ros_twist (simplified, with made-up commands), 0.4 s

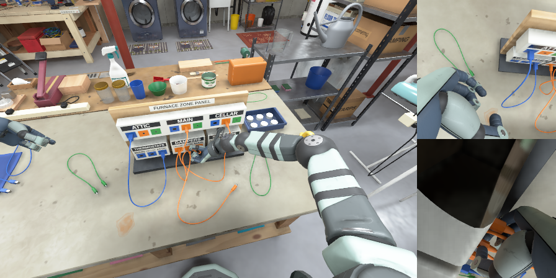R 600 10 75, 38 92 -2, -16 4 -99, 2, tips 13 28 90, 15 49 92, 5 37 56, -9 35 50. L 461 330 351, -20 -80 -57, -58 -38 72, 19, tips 14 -17 90, 14 -62 91, 5 -36 63, -8 -34 56. Base. Head -8 49. Camera 132 -10 683, 65 -10 -75, -15 -99 0

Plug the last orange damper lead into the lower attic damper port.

right_twist: {linear: {x: -0.001, y: -0.001, z: 0.000}, angular: {x: 0.00, y: 0.00, z: 0.00}}
right_gripper: {position: 0.013}
right_thumb: {thumb_x: -0.001, thumb_y: -0.015, thumb_z: 0.002}
right_index: {index_x: -0.004, index_y: 0.016, index_z: 0.002}
right_middle: {middle_x: 0.000, middle_y: 0.000, middle_z: 0.014}
right_ring: {ring_x: 0.000, ring_y: -0.001, ring_z: 0.005}
left_twist: {linear: {x: 0.000, y: 0.000, z: 0.000}, angular: {x: 0.00, y: 0.00, z: 0.00}}
left_gripper: {position: 0.019}
left_thumb: {thumb_x: 0.000, thumb_y: 0.000, thumb_z: 0.000}
left_index: {index_x: 0.000, index_y: 0.000, index_z: 0.000}
left_middle: {middle_x: 0.000, middle_y: 0.000, middle_z: 0.000}
left_ring: {ring_x: 0.000, ring_y: 0.000, ring_z: 0.000}
cmd_vel: {linear: {x: 0.000, y: 0.000}, angular: {z: 0.000}}
head: {pan: 0.00, tilt: 0.00}
